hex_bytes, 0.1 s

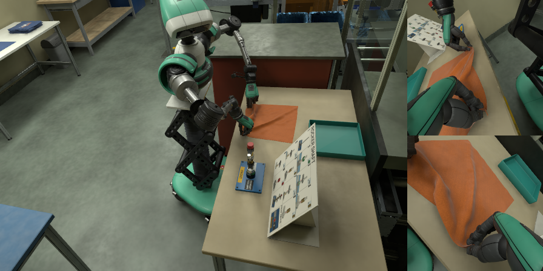R 100 1055 1185, -21 98 0, 98 21 1, 0, tips 15 36 126, 23 49 125, 8 48 126, -10 43 56, -22 42 51. L 160 1053 1430, 1 100 0, 6 0 100, 0, tips 15 -37 125, 23 -50 126, 7 -51 125, -10 -43 56, -22 -41 51. Base. Camera 1922, -8 66 75, 99 12 0

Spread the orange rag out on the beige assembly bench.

7F27FD7E280B7F2803FFF8008008008008008008008008008008008008008008007FA8067EA800800800FFF800800800800800800800800800800800800800800800800800800
